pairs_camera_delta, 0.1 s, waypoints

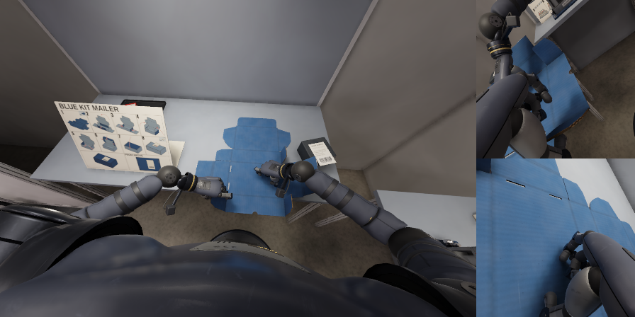R 125 96 725, 0 51 86, -78 -54 32, 30, tips 16 16 107, 16 78 108, 6 43 75, -10 40 66, -21 40 60. L -69 162 638, 29 51 81, -95 9 28, 30, tips 16 -16 107, 16 -78 107, 6 -43 74, -10 -40 66, -21 -39 60. Base. Camera 670, 0 -52 -86

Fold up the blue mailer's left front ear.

R: position x=+0 y=+4 z=+4 rotation rx=-0.4 ry=-0.4 rz=-0.7 grip=+2 thumb thumb_x=+2 thumb_y=+0 thumb_z=+0 index index_x=-1 index_y=+2 index_z=+1 middle middle_x=+0 middle_y=+0 middle_z=-1 ring ring_x=+0 ring_y=-1 ring_z=-1 little little_x=-1 little_y=+0 little_z=+0 | L: position x=+40 y=-8 z=-17 rotation rx=-0.9 ry=+7.2 rz=-4.1 grip=-1 thumb thumb_x=-1 thumb_y=-1 thumb_z=-1 index index_x=+1 index_y=+0 index_z=+0 middle middle_x=+0 middle_y=+0 middle_z=-1 ring ring_x=+0 ring_y=+0 ring_z=+0 little little_x=+0 little_y=+0 little_z=+0
